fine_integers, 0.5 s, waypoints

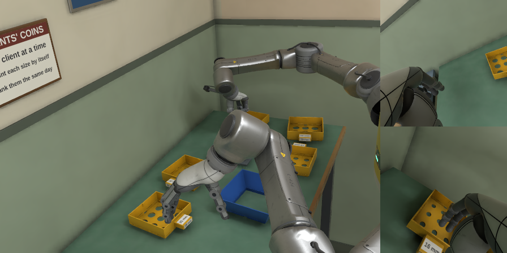R 536 -617 77, 0 0 -100, -46 -89 0, 52, tips 13 17 134, 26 85 135, 6 85 135, -11 44 72. L 580 215 240, 0 0 -100, -100 0 0, 104, tips 9 10 133, 25 -112 135, 6 -113 135, -11 -113 131. Base. Camera 438 927 807, 17 -88 -44, -98 -14 -10
53558,-61701,7724,30485,-7481,85,5181,1305,1688,13396,2567,8489,13530,649,8488,13533,-1087,4354,7152,58032,21481,24029,22208,-22210,-36,10370,877,992,13309,2491,-11245,13485,647,-11257,13531,-1139,-11328,13127,0,0,0

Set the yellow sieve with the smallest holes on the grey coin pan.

53164,-61801,3034,30492,-7614,-60,5202,1287,1671,13394,2571,8493,13527,647,8503,13537,-1087,4356,7122,58070,21476,24014,22209,-22210,-38,10370,877,992,13309,2492,-11245,13485,647,-11257,13531,-1140,-11328,13127,7,1,-2
